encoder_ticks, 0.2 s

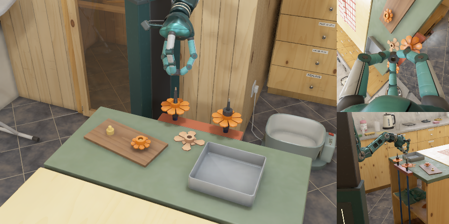R joints 37 6 103 -27 -38 -143, 472 -341 1050, 44 -39 -81, -36 74 -56, 20, tips 0 -16 151, 16 10 151, -17 10 151. Torso joints 844. Base. Camera 1234 -946 1576, -65 50 -57, 60 80 1
2468,2119,3219,1742,1618,425,20,0,-16,151,16,10,151,-17,10,151,844,0,0,2048

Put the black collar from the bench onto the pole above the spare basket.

2476,2183,3193,1837,1482,307,5,0,3,140,-12,-2,133,12,-4,132,844,0,0,2048
